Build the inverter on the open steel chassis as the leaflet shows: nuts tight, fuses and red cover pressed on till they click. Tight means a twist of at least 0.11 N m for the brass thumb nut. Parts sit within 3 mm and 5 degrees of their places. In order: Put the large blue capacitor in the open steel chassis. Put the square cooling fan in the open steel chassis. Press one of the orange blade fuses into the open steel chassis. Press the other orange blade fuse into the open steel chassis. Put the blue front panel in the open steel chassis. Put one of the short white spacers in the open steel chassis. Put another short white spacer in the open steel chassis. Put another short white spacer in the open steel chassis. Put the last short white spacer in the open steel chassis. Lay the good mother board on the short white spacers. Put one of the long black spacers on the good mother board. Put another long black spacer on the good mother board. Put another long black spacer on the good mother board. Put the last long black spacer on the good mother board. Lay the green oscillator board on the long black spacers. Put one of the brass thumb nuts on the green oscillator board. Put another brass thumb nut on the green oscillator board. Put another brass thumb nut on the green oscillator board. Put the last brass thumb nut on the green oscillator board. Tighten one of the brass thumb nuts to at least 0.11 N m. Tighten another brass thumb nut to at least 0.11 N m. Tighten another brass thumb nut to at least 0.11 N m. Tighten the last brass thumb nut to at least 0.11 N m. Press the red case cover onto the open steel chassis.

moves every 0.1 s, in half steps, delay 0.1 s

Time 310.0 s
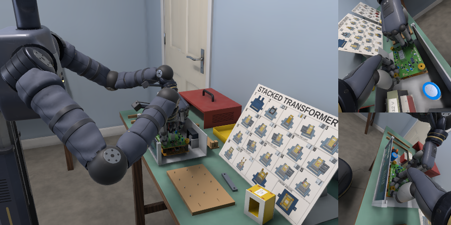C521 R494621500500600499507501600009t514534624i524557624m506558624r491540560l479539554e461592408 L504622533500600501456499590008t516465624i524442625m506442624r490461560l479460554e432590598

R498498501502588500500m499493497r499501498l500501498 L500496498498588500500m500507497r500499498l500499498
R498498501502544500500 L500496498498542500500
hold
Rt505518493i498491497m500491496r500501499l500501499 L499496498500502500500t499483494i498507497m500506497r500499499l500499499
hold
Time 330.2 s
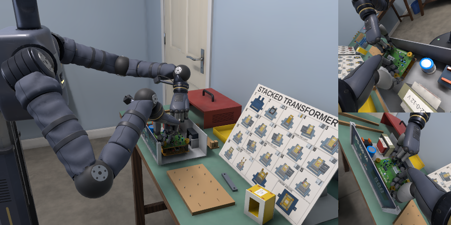C521 R494622500500600500562500578008t514534623i523558625m505557624r490541557l479540552e452602410 L504622533500600500514500599008t516466624i524442624m506443624r490459557l478459552e444573597

hold
Lr500499499
Rt503513496i499494498m500495498l500501500 Lt500489496i499505498m500505497
R500498502500504500500t501504499i500498499m500499499l500500501 L500498498500504500500t500497499i500501499m500502499
R500498502500506500500t500499500i500501500m500501500l500499500 L500498500500506500500t500501500i500499500m500499500r500501500
R498498501t500498500i500502500m500502500 L500496500t500502500i500497500m500497500
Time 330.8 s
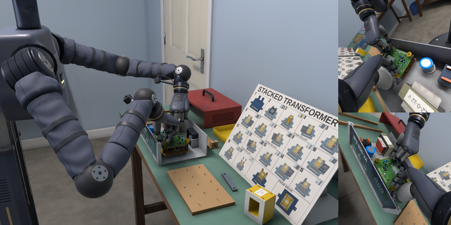C521 R494622500500600500564500577009t514534624i523558625m505558624r490542556l478541551e452602411 L504622533500600500517500599010t516467624i524442625m506443625r490458556l478459551e445573596

R498496501500488500500t501498500i500503500m500503500 L500494500500488500500t500502500i500496500m500496500
R500496502498450500500 L500496502502450500500
R500496500498416500500 L498498501502416500500t500501500
R500496498500404500500e534464494 L498498501500404500500t499500500m500498500r500500502l500501501
R502496499502404500500 L498500500498404500500i500499500m500498500r500500504l501502503e455526534
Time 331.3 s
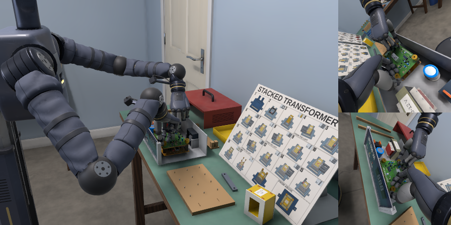C521 R493621500500600499535501594015t514531624i523561625m505561624r490542556l478540551e456597409 L505621533500600501483499599017t516470624i524438625m506439625r490459557l478459551e440574602

R502498500502404500500 L499500498498406500500t499500500m500498500r500501504l501502505e456566502
R502498500502402500500 L500500498500402500500r500500506l500500504e460592468
R500500500501400502500t500499500i500501500m500501500r500500502l501500502 L502502500502396500500i500499501l500500502e474580453
R500504500500394502500 L500506502502390500500l500500502
R500506500500394500500 L500508502502394500500t500501500r500500502
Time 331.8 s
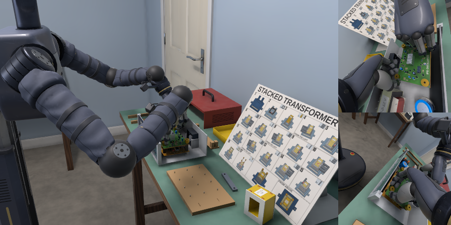C521 R493621500500600500446500584016t514530624i523562625m505561624r490542557l478540552e468590418 L504621533499600500411499546019t515470624i524436625m506436625r491460564l478460556e429590601

R500504500500432500500r500499501l500500501 L500504502500432498500l500500502
L500502500502474499500l500500502
R497500497498496500500
hold
Ri501503501 L498500500
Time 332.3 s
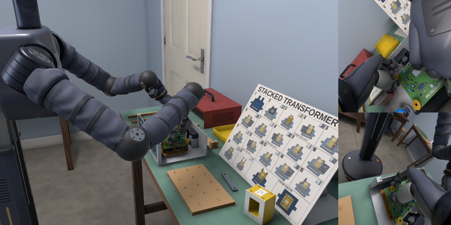C521 R494621501500600501411500546017t514530624i523561624m505562624r490541559l478540554e475587429 L505622533500600500400500495020t515471624i524436626m506436625r491460565l478461559e430596592

hold
R499502498500498500500t501504500i501499501m501498501r500499507l501499506 Lt500496501i500506500m500504501
R499502498500494500500i501498500 L498500500500496500500
Rt501502500i500497500m501497501e507490498 L498500500500494500500t500495500m500505500
R498500500499500498500t501504499i500499500m500500499 L500500500500498500500t500496498i499501499m500500499
R498500500499530498500t502512497i499497499m499497498r500501498l500500498e493498470 L500500500500530502500t501492497i499503498m500501498r499500498l501500498
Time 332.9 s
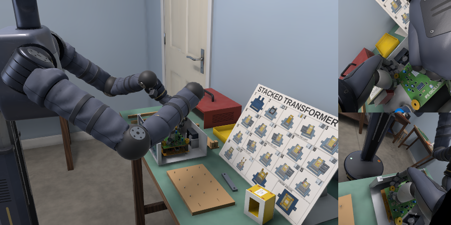C521 R494621500499600500410499544014t514531624i524559625m507560625r490540566l479539559e475586429 L504622533500600500400500493013t515468625i524441626m506440626r491460566l478461559e431596592

R498502500500576500500t502514496i499495498m499496498r500500497l501500497 L500500500500576502500t501491497i499504498m500502498r500500497
R498500500500602500500t502511497i499497499m500497499e452530425 L500498500500602500500t501487496i499505498m500504498r500500497l501500497
R498500500500604500500t503512496i499496498r500500497l501501497 L500496500499604498500t501482493i499508497m500507497r500500497
R498500501502600500500t504514495i499495498m500497498r500500497 L500498500498600500500t501482493r500500497l500500498
R498500501502598499500t504516495i499493498m500496498l500500498 L502498500498598500500t501482493i499509497m500507497r500500497l500500498
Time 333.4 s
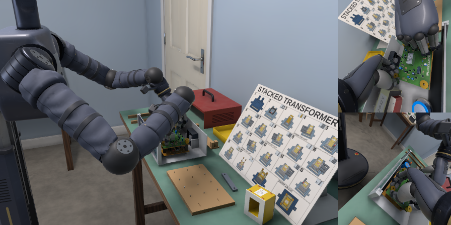C521 R494622500500600499456501590010t513534624i523558625m506558624r490540562l479539556e467589415 L504622533499600501417499556009t516466624i523442624m506441624r490460562l479461556e429589602

R498500501500598498500t504518494i499493498m500495498r500501497l500500498e451528466 L502496500496598499500t501483494i498509497r500500497l500499498e537462492
R498498501500602500500l500501498 L500496498498600500500r500499497l500499498
R497500503502606500500t504519493i498490496m500492497r500501497l500501498e459546507 L500496498498604500500l500499498
R498498501502584499500t505518494i498490497l500501498 L500496498498584501500
R498498501502540499500i498491497r500501498 L500496498498540501500r499499499l500499498
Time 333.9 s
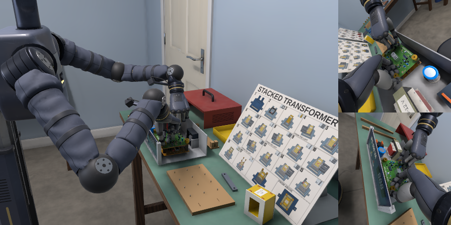C521 R494622500500600499548501588008t513534623i523558624m506558624r490541558l478541553e456597408 L504622533500600501497499600009t516465624i524442625m506441624r490459558l479459553e440580597

L500496498498510500500
R499498504500502500500
Rr500502499l500501499 Lt500482494m499507497r500499499
hold
R498498501500502500500t503509497i499496498m499496498r500501500 L499496498500502500500t500491497i499504498m500504498
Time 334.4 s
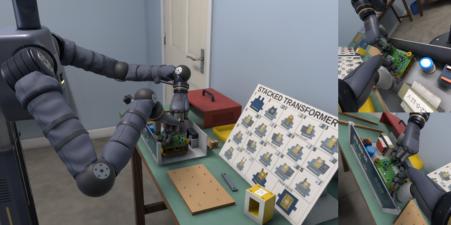C521 R494622500500600500562500578009t513534624i523558625m507558624r490542556l478541551e454600410 L504622533500600500515500599009t516465624i524442625m506442624r490458557l478458551e443579594

R498500501500506500500t500501500i500501500m500500501r500499500l500499501 L499496498500506500500t500500499i500499500m501499500r500501501
R498498501t500498500i500502500m500502500 Lt500501500i500498500m501498500
R498496501t500498500i500503500m501503500r500499500 L500494498t500502500i500497500m500497500
R500496502500474500500t501498500i500503500m500503500 L500494500502474500500t500501500m500497500
R500496500500432500500m500502500 L500496502502430500500
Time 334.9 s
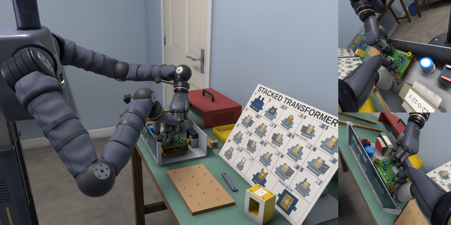C521 R493621500500600500564500577013t513532624i523560625m506560624r490542556l478541551e454600410 L505621533500600500517500598014t516469624i524440625m506440624r490459557l478458551e444578593

R500496498500404500500 L498498501500404500500
R500496498500396500500e539464507 L498498500498396500500e441554525
R502498500502394500500i500501500m500501500r500499502l501500501 L498500500500394500500i500499500r500500501l500500501e442584486
R502498500502394500500t501499500r500499504 L500502502500392500500t499501500m500499500r500500503l500501503e455574473
R502498500501392502500i500501500m500501500l501499505 L502500500500392498500i500498501m500498501r500501504
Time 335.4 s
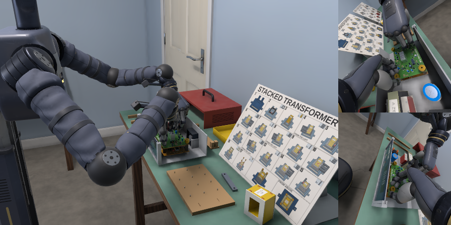C521 R493621500500600499486501599017t513531624i523562625m506562624r490542557l478541552e463591410 L504621533499600500438499579016t516469624i524438625m506438624r490459557l478459551e430590600

R500502500500388502500 L502504500502390499500l501502505
R500506500500392500500r500500502 L500508500502390500500t499501500r500500502l500501503
R500504500500428500500i500501500m500501500r500500502l500500502 L500506500502426500500r500500502l500500503
Rm500501501 L498502500502472500500r500500502l500500502
Ri501502501r500500502 L498500500r500500502
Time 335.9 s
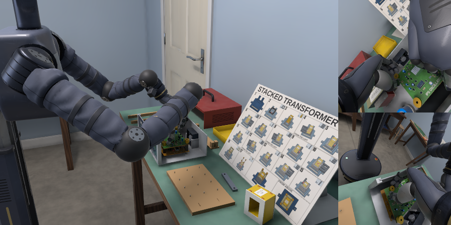C521 R494621501500600501412500548018t514530624i523562625m506563624r490541561l478540557e475586428 L505622533500600499400500498019t515470624i524436626m506436625r490460562l478460557e428601588

R497502497r500500502l500499501 Lr500500502l501500501
Rt501503500i501500501m500497500r500499504l501499502 Lt500498501i500504500m500503501r500500503l501500502
R499502498498496500500t501504500i501496500m500495500 L498500500500498500500t500496501i500506500m500504501
R499502498498492500500t501502500m500495500 L498500500500494500500t500496500m500505500
R498502500500496498500t501504499i500499499m500499499r499500500 Lt500496499i500503499m500503499
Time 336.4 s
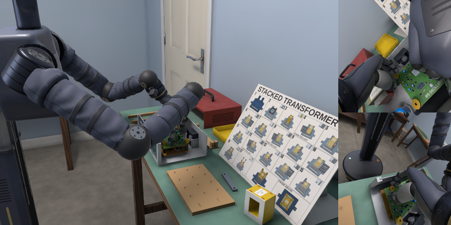C521 R494621501500600500411500546015t514531624i523561625m506562625r490540566l479539559e475586429 L504622533500600500400500495015t515469625i524439626m506438626r490460566l479461560e428602587

R498500500500508498500t501510497i499497499m500498498r500500497l500500498 L500500500500506500500t501492497i499504498m500503498r500500498l500500498
R498500500500548500500t502517494i499495497m499495496 L500500500500548500500t501491497i499504498m500503498r500500497
R498500500500590500500t502519493i499493497m499493496r500500497l501500497 L500500500500592500500t501490497i499504498m500503498r500500497l501500497
R498500500500608500500m500495498r500500497 L500498500500608500500t501485495i499506498m500505498r500500497
R498498501500610500500i499492498m500495499r500500497l501501497 L500498500498608500500t501482494i499508498m500506498r500500497l501500498
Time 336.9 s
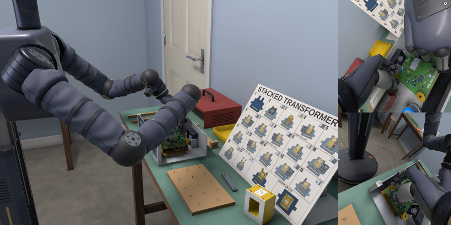C521 R494622500500600500430500572009t513534623i523558624m506557623r490540563l479539557e471588421 L504622533499600501404499528010t515467624i523442625m506442624r490460564l479461558e427599594

R498498501500610500500t505517494r500500497 L500498500498608500500t502480493i498509497m499508497r500500497l500500498
R498500501502608499500m500494498r500500497l500500498e450522453 L500498500498608500500r500500497l500500498
R498500501502608499500r500501497l500500498e442548484 L500498500496608499500t501482494r500500497l500500498
R498500501502610500500t505519494i498492497m500493497l500500498 L500498498496610499500t500484494i499509497m500506497l500499498
R498498501502592500500e462546522 L500498498498590500500t499485495i499508497m501505498r500499498l500499498
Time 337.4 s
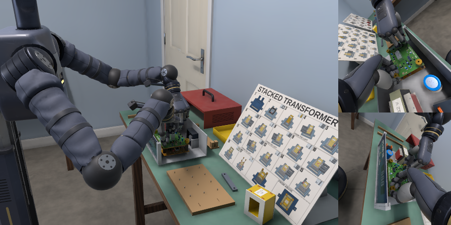C521 R494622500500600499525501597008t513535623i524558624m506558624r491540559l479540553e457596408 L504622533500600501474499596008t516465624i523442625m505443624r490460559l479460554e435587597

R498498501500548498500t506519494r499501499l500501499 L500496498498546500500t499486495m501504498l500499498
R497498503500516498500 L499496498500514502500t499487495
Lt498487496i499507498m500504498r499499499l500499499
Rt507518493r500501499l500501499 L499498498500500500500t498492498i499504499m500502499l500499499
R500500502t504510497i499496498m500496498 L498498500500502500500t499496499i500502500m500501500
